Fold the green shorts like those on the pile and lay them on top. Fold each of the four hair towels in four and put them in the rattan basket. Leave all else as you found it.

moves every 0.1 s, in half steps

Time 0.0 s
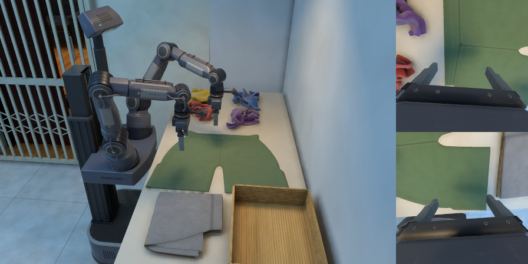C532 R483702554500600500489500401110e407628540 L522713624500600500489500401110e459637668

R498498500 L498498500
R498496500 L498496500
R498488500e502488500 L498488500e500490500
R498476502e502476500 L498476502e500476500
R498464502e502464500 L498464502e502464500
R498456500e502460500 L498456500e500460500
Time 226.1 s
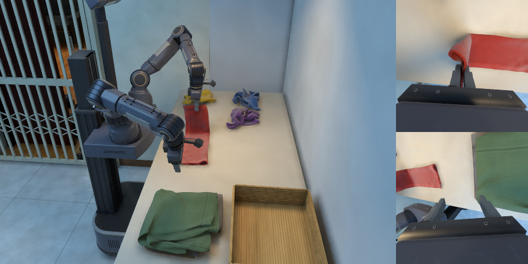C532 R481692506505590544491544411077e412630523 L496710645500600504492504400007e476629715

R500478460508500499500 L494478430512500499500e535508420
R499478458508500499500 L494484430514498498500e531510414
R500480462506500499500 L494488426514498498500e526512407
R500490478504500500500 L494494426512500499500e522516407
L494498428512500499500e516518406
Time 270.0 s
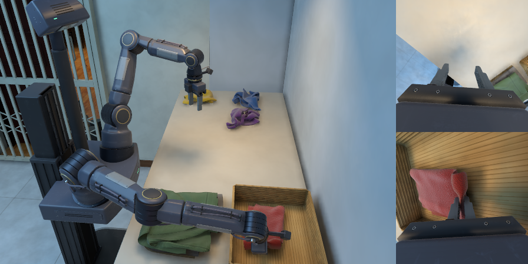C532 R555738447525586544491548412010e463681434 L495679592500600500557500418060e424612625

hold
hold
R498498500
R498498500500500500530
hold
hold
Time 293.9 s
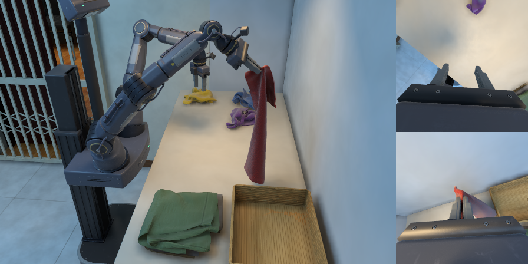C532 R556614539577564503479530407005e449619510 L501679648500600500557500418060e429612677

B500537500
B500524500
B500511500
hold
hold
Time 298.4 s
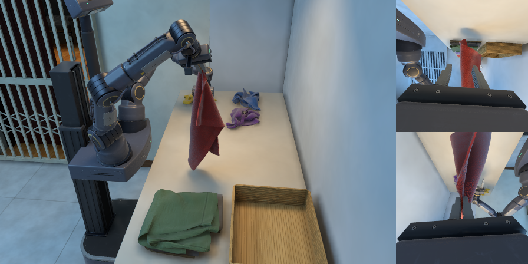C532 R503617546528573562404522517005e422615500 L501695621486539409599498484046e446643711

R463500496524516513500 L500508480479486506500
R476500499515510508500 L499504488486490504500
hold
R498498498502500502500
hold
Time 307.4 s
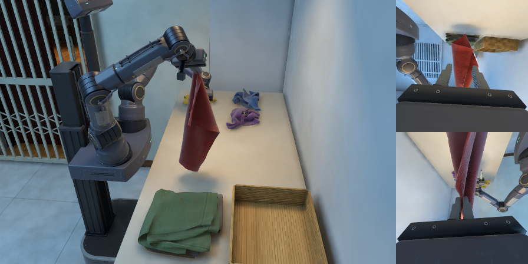C532 R500617546528569567404515524005e415613499 L501696619491531405600500490046e446648714

hold
hold
hold
hold
hold
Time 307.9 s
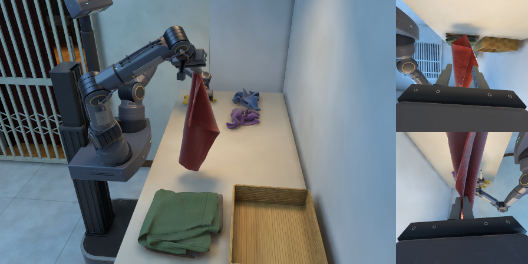C532 R500617546528569567404515524005e415613499 L501696619491531405600500490046e446648714

hold
hold
hold
hold
hold
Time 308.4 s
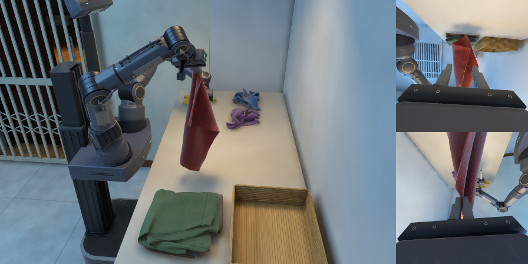C532 R500617546528569567404515524005e415613499 L501696619491531405600500490046e446648714

hold
hold
hold
R496498500498500500500 L498498498
R496498500498498498500 L500500496500502500500
R496498500498494496500 L501500494500504500500
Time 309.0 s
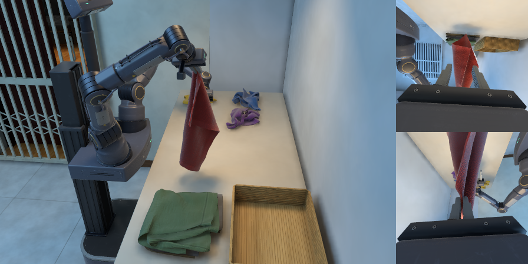C532 R500617546528570566404516523005e415613499 L501696618490531405599500489046e446648714

R494498503496492496500 L501502494500506500500
R494498505493490495500 L503502492500506500500
R494498505493486493500 L503502488500508500500
R492500505491484491500 L506502485500510500500
R492500505491480489500 L508504483500510500500
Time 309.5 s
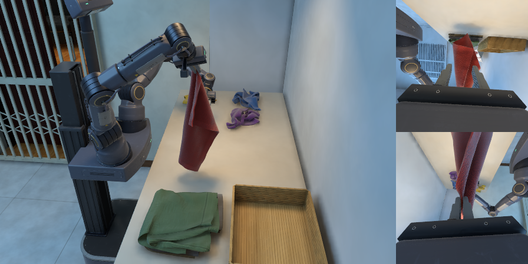C532 R499617547524572565403523511005e417614499 L503697616483531406598500482046e451650712

R491498507489478487500 L508504481500512500500
R491498507487476487500 L508504479500514500500
R491498509486476485500 L508504479500514500500e538526484
R491500509484474486500 L510504479500514500503e540524479
R491498507484474486500 L510506477500516500500e542520475
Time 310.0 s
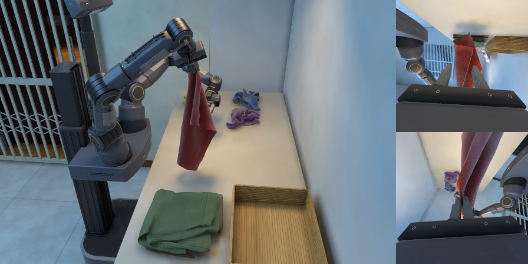C532 R497617549520577560407534487005e421614500 L505699610471531409595500470046e461655708

R491498507484472484500 L510506477500516500500e543518471
R491498507486472483500 L510506477500516500500e541522471
R489498509484472484500 L510504477500516500500
R491498509484472486500 L512504477500516498500
R491498509484474486500 L512506479500514498500
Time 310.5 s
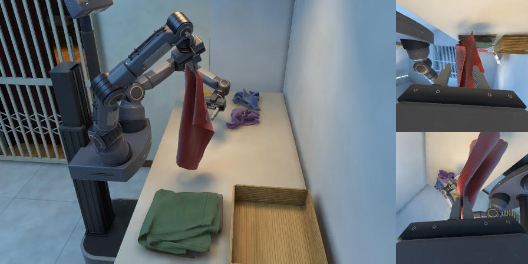C532 R496617551517583554419543459005e425615501 L509700604459531414590500456049e471660700

R493500507486474485500e519504504 L510506479500514500500
R491498507486476485500e516504502 L508504481502514500500
R492498505489478487500e515502504 L508504481502512500500
R492498505489480489500 L506504483500512500500
R494500505489482491500 L504504485500510500500
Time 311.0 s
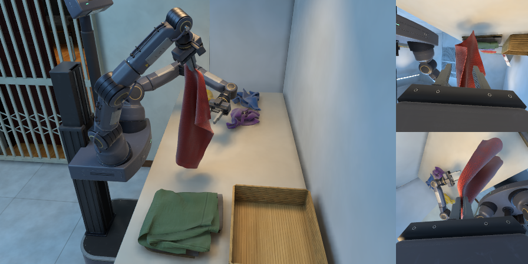C532 R494617553516587547434545440005e428615503 L511702600449531420584500446049e479664692

R494498505491484491500 L507502487500508500500
R494498505493488493500 L505502489500506500500
R494498503495490494500 L503502492500506500500
R496500502496492496500
L500498496500502498500
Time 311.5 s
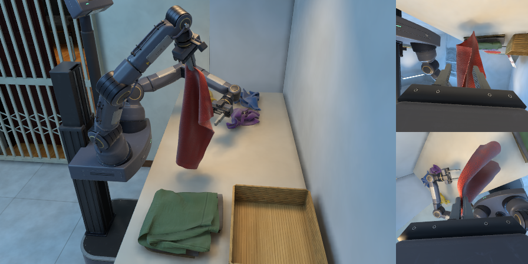C532 R494617554516588544442545432005e429615504 L512703597445531423581500442049e482666687

R496498500498498498500
R496498500
hold
hold
hold
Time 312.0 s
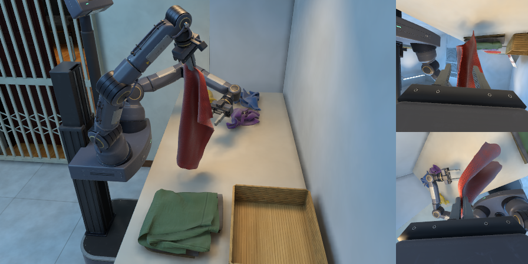C532 R494617554516588544443545431005e429614504 L512703597445531423581500442049e482666687

hold
hold
hold
hold
hold
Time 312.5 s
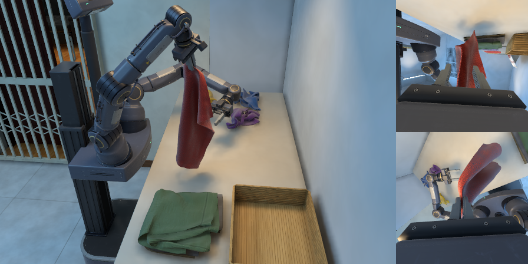C532 R494617554516588544443545431005e429614504 L512703597445531423581500442049e482666687

R496500500
hold
hold
hold
hold
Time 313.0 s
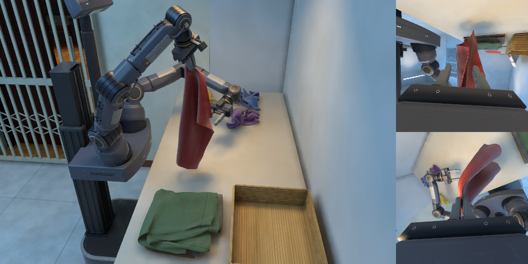C532 R494617554516588544443545431005e429614504 L512703597445531423581500442049e482666687

hold
hold
hold
hold
hold
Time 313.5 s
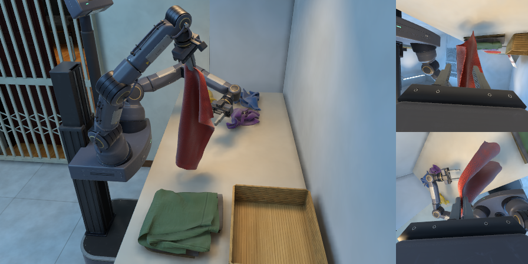C532 R494617554516588544443545431005e429614504 L512703597445531423581500442049e482666687

hold
hold
hold
hold
hold
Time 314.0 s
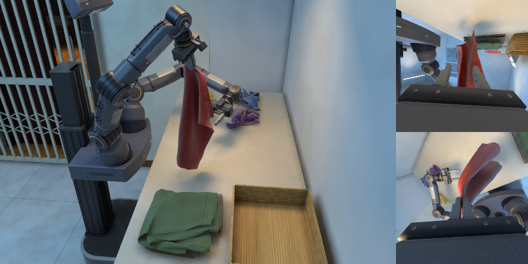C532 R494617554516588544443545431005e429614504 L512703597445531423581500442049e482666687

hold
hold
hold
hold
hold
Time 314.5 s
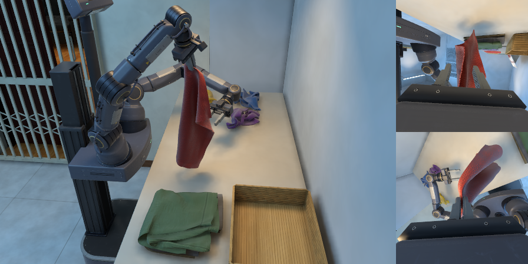C532 R494617554516588544443545431005e429614504 L512703597445531423581500442049e482666687

hold
hold
hold
hold
hold
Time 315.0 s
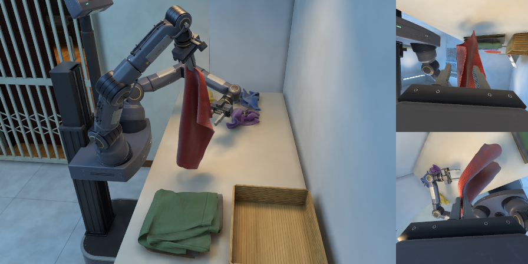C532 R494617554516588544443545431005e429614504 L512703597445531423581500442049e482666687

hold
hold
hold
hold
hold
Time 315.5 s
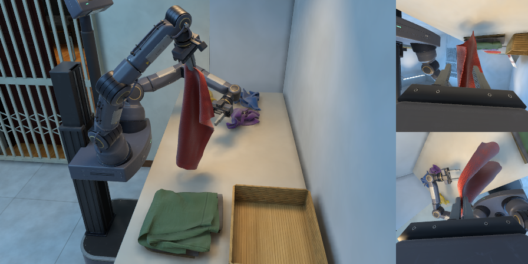C532 R494617554516588544443545431005e429614504 L512703597445531423581500442049e482666687

hold
hold
hold
hold
hold
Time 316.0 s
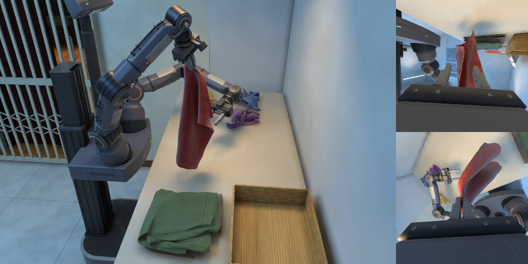C532 R494617554516588544443545431005e429614504 L512703597445531423581500442049e482666687

hold
hold
hold
hold
hold
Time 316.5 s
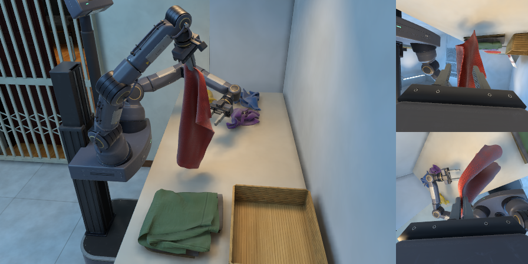C532 R494617554516588544443545431005e429614504 L512703597445531423581500442049e482666687

hold
hold
hold
hold
hold
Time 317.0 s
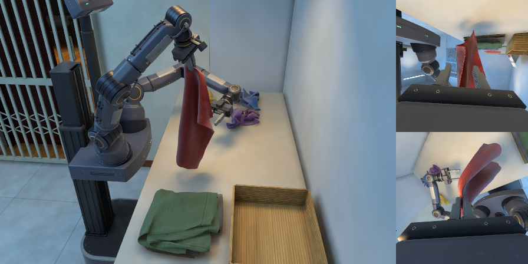C532 R494617554516588544443545431005e429614504 L512703597445531423581500442049e482666687

hold
hold
hold
hold
hold
L492510481500506500500
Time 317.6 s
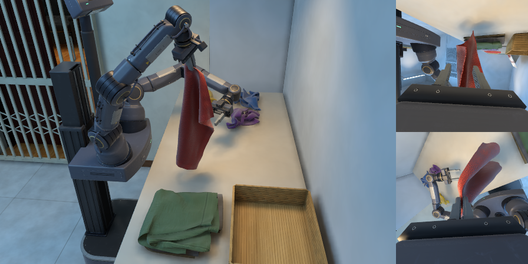C532 R494617554516588544443545431005e429614504 L512703597445531423581500442049e482666687

L488520461500512500500
L484526449500514500500
L482526450500512500500
L483526452500512500500
L485524453500512500500
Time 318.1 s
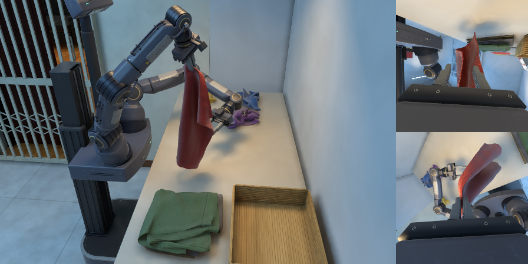C532 R494617554516588544443545431005e429614504 L509709586437531429574500433049e488671676

L491514471
L495504489
hold
L498498502500500500500
hold
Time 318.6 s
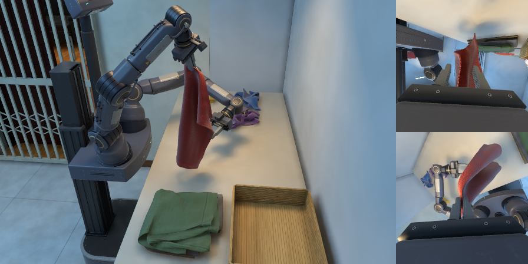C532 R494617554516588544443545431005e429614504 L508711582434531431572500431049e490672673

hold
hold
hold
hold
hold
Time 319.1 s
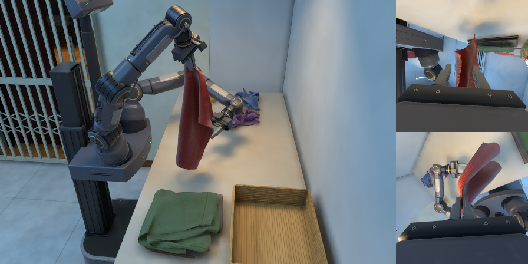C532 R494617554516588544443545431005e429614504 L508711582434531431572500431049e490672673

hold
hold
hold
L485500488500502500500e504510496
L473502475500504500497
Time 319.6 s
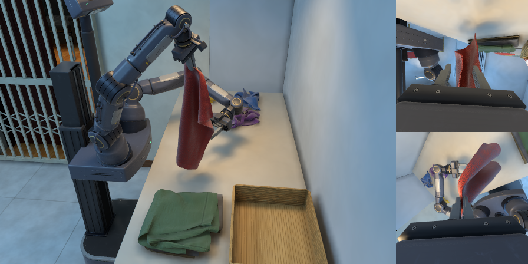C532 R494617554516588544443545431005e429614504 L506711580434531432572500430049e490672673

L466502469500506500500
L466502469
L466502469500504500500
L469502471500504500497
L469502471500506498500
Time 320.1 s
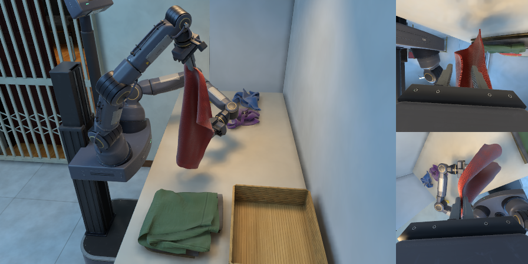C532 R494617554516588544443545431005e429615504 L498712572431531435569501427042e491673669

L471502473
L478500482500504500500
hold
hold
hold
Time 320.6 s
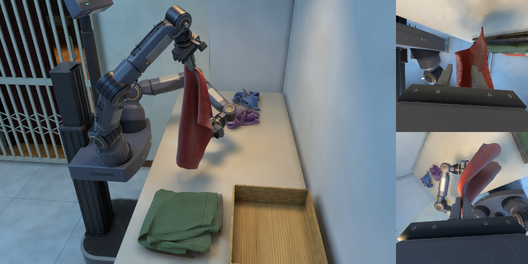C532 R494617554516588544443545431005e429615504 L495712569429531436567500426042e492672667

hold
hold
hold
L498500502
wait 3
L498498500500500500497
L493504495
L487512489
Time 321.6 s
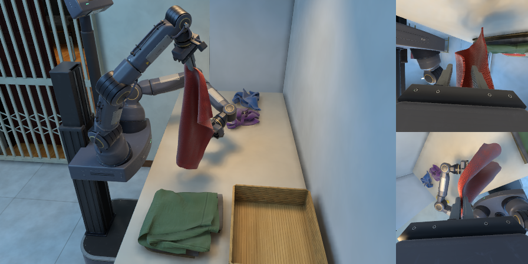C532 R494617554516588544443545431005e429615504 L495713569429531436567500426040e492673667

L483518488500500500496
L483516488
L487510491
hold
hold
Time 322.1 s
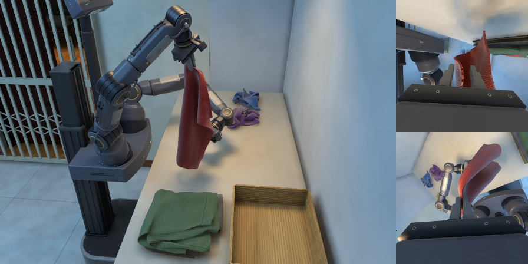C532 R494617554516588544443545431005e429615504 L492716567429531436567500426036e492674666

L500498502500500498464
hold
hold
hold
hold
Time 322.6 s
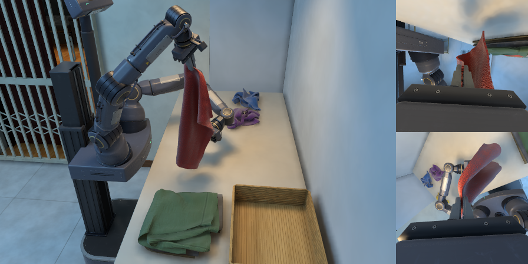C532 R494617554516588544443545431005e429615504 L492716567430532436567500426003e492674666

hold
hold
hold
hold
hold
R496498498500506504500 L498468522506490495500
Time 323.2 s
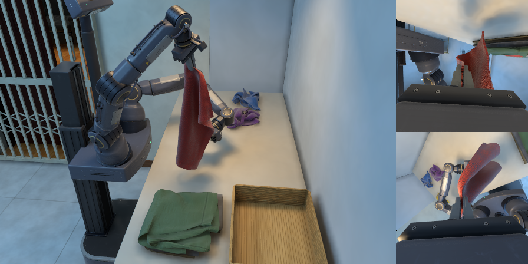C532 R494617554516588544442545431005e429615504 L492716567430532436567500426003e492674666

R493498495499514510500 L497436547513482489500e467424564
R491498495498516514500 L497416561516478484500e450400576
R491498495498516514500 L496418559517478486500
R493500493498518514500 L500418556517476486500
R491502491498518516500 L500424556519478486500
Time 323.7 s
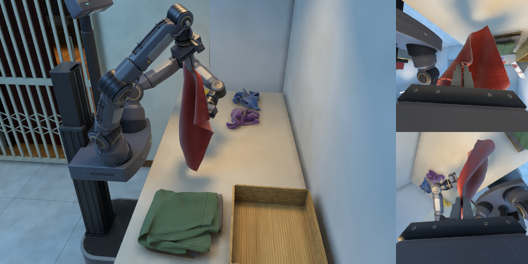C532 R493617552512591540428536441005e430614506 L492696581449550430581500441003e479650683

R491510491502520516500 L498436559521480488500
R489518491504522516500 L497450561525482487500
R487522491506524515500 L497458561525484487500e427430516
R485522492508524517500 L497458563527484487500
R487522491508524517500 L497458565527484489500
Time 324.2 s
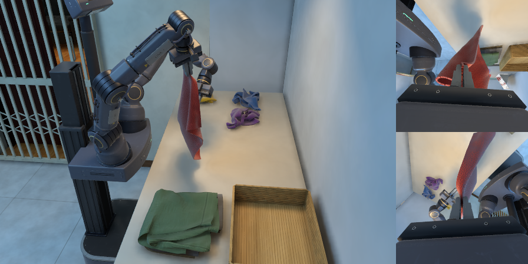C532 R490622550506590543413526458005e426614504 L492683597467569436589501455003e459628689

R487522491508522517500 L497458563527482489500
R487524491506524515500e478502486 L497458565527482489500
R487522491506524515500 L497458563527484489500
R487522491508524515500 L497456565527484487500
R487526491508522515500 L497460563527484489500
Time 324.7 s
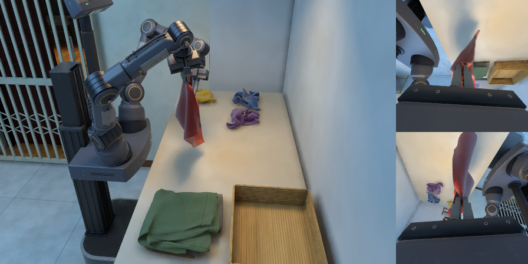C532 R488628548503588548404515479005e420613501 L492672614484586451595500470003e438613685

R483548496509520513500 L493474561529486491500
R482568500511516509500 L492492557529488493500
R482580500513514507500 L492500555531490493500
R482582502513514507500e447484514 L492500555532490495500
R482582502513516509500e456484519 L492500553532490495500
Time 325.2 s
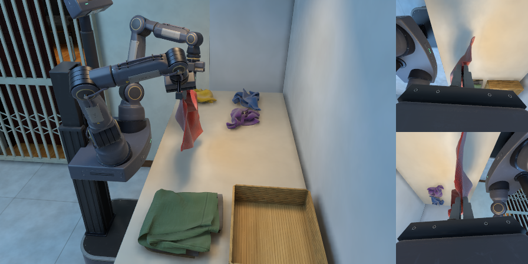C532 R483647548503583556401508494005e406610503 L490670629494597475598501480003e426607680

R480584502513516509500e463484526 L492500555532490495500
R480582502513514507500e471486529 L492498555530490495500
R480580500513514507500e480490522 L490498555530490495500
R482580500513516507500e489494511 L490498555532492495500
R482574500511514507500 L492498551530492495500
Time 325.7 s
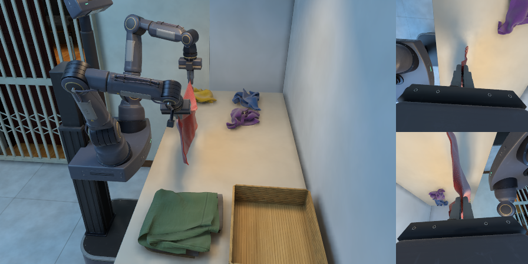C532 R479669548506576565400501508005e399607508 L489670643500600502599500488003e420605677

R488548501506510503500 L494498533518494496500
R494518501502504502500 L495498513
hold
hold
hold
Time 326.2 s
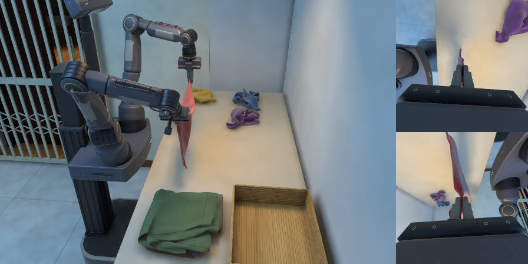C532 R478673548507574567401500510005e399607507 L488670646501600507599500490003e418604676

hold
hold
hold
hold
L496500500
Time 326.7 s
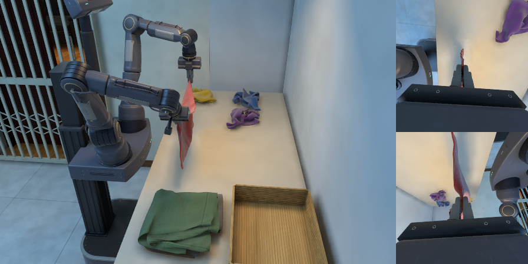C532 R478673548507574566401500510005e399607507 L488670645501600507599500490003e418604676

hold
hold
R492532501 L488532501
R490566501 L484566502
R506582499 L500584500
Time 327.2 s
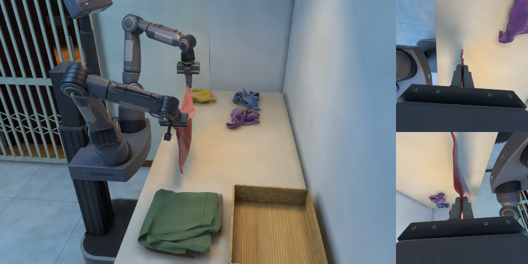C532 R477682548507574567401500510005e400609504 L486679646501600507599500490003e417604676

R528582497 L526582497
R550570495498500504500 L548570495500500504500e595536540
R560560493499502506500 L558560494501500508500e609548540
R564554495497502508500 L564556495501498508500
R560552495497500508500 L562552495501498508500
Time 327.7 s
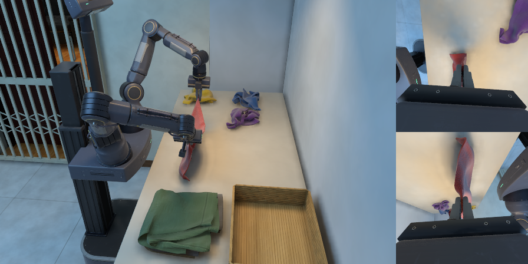C532 R491699547503575566401495510005e418624486 L500696644495600507599505490003e440613684

R560552493497500508500 L560552495501500508500
R562554493497500508500e579558485 L562554495501500508500
R560554493495500509500e578558493 L562554493501500506500
R562556495495500509500 L562554493501500508500
R562552495495500509500 L560554495501500508500
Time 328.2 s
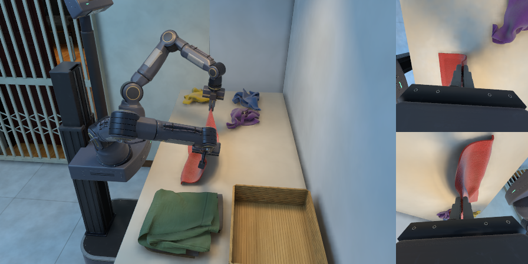C532 R508714545496577564401487510005e438639484 L517711642488599508599513490003e462627683

R562554493495500509500 L562556495501500508500
R566560493495500511500 L566560495501500508500e574572476
R568564493497500510500 L570564494501500510500e573580468
R570566494497500510500 L568566495501500510500e570584458
R570566494495500513500 L568566493501500510500e567588448
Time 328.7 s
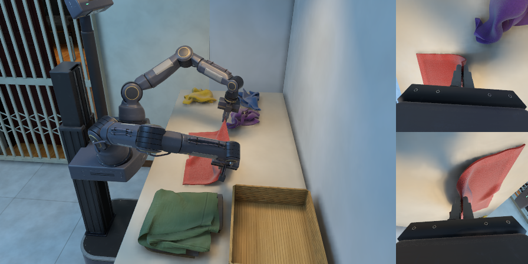C532 R526730543488578561403478510005e458656490 L535728641479597509597522490003e481646675

R562550495495500511500 L562554493501500510500
R554534494495500509500 L556544496501500510500
R552528494497500508500 L552540496501500508500
R548526497497498510500 L548538497501500508500
R530516499 L530524497
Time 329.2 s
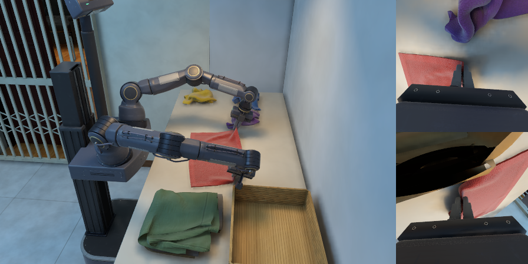C532 R540740542480578559405469509005e474672504 L549739639470595509595531490003e492666660

R510504499498500502500 L510508499
hold
hold
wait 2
R498498502500500500517
hold
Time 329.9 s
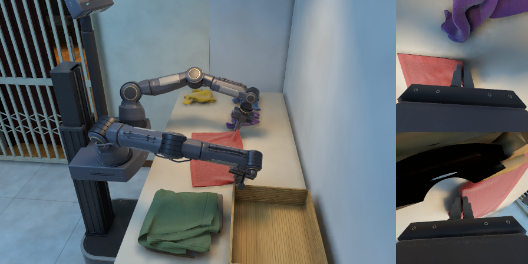C532 R540740541480579558405469510005e475674507 L549740639470595510595531491003e493668657

hold
hold
hold
hold
R498496498500500500504
